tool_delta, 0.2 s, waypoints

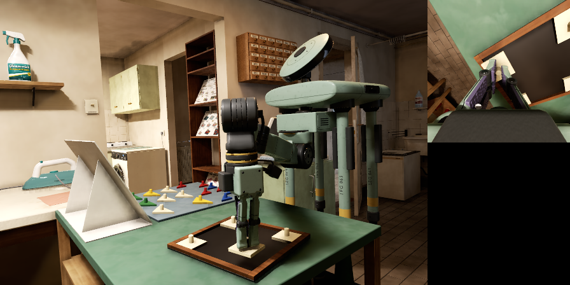R 53 229 568, 0 100 0, -31 0 95, 10. Base. Camera 294, 0 6 100, 100 5 0

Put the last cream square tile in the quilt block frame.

R500499511500500502490 B500500500
